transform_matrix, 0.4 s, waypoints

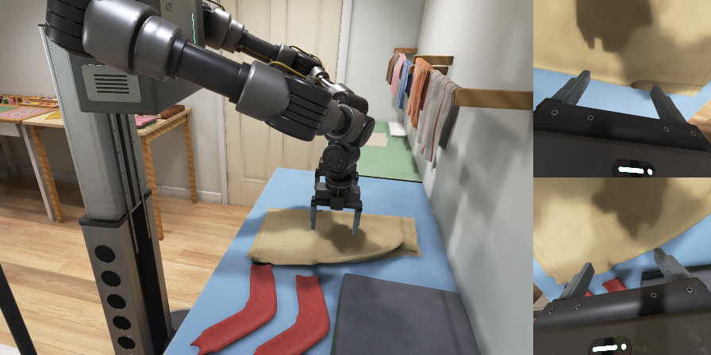R 521 -25 898, 0 0 -100, 100 -5 0, 100. L 530 162 898, 0 0 -100, -100 5 0, 100. Base. Camera 448 -824 1410, -13 90 -42, 99 14 0
right matrix: 0.048 0.999 -0.003 0.521 0.999 -0.048 -0.002 -0.025 -0.002 -0.003 -1.000 0.898; gripper: 0.100
left matrix: -0.050 -0.999 0.004 0.530 -0.999 0.050 0.001 0.162 -0.001 -0.004 -1.000 0.898; gripper: 0.100
base: 0.000 0.000 0.000

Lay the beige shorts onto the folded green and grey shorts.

right matrix: 0.073 0.997 -0.003 0.521 0.997 -0.073 -0.002 -0.027 -0.002 -0.003 -1.000 0.819
left matrix: -0.068 -0.998 -0.001 0.535 -0.998 0.068 0.002 0.159 -0.002 0.001 -1.000 0.818
